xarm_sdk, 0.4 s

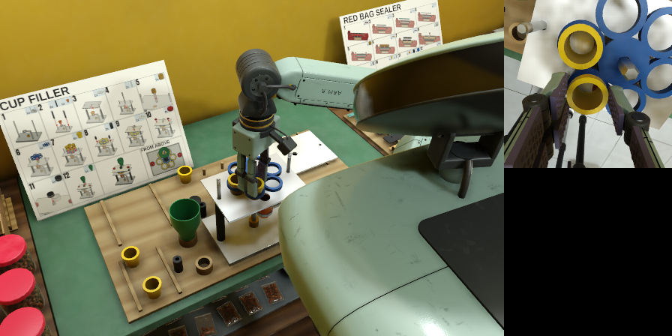R 534 65 215, 0 0 -100, 49 -87 0, 37. Base. Camera -91 338 864, 68 -29 -67, -38 -93 2
arm.set_servo_cartesian([533.9, 64.7, 214.9, 179.9, 0.1, 29.5])
arm.set_gripper_position(263)
base.move(0.0, 0.0, 0.0)

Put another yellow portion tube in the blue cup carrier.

arm.set_servo_cartesian([533.9, 64.7, 204.9, 179.9, 0.1, 29.5])
arm.set_gripper_position(243)
